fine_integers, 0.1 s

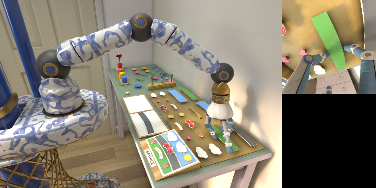R 621 -238 15, 1 -16 -99, 61 -78 13, 98, tips 0 -8 147, 43 25 147, -98 56 127. Base. Camera 191 -660 470, 25 86 -44, 96 -29 -3
62149,-23774,1521,28269,9704,-607,9799,0,-797,14679,4332,2523,14661,-9778,5640,12670,0,0,0

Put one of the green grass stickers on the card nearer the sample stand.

62156,-23784,1533,28265,9705,-603,9433,0,-785,14673,3832,2223,14661,-9686,5593,12737,-7,-12,-1
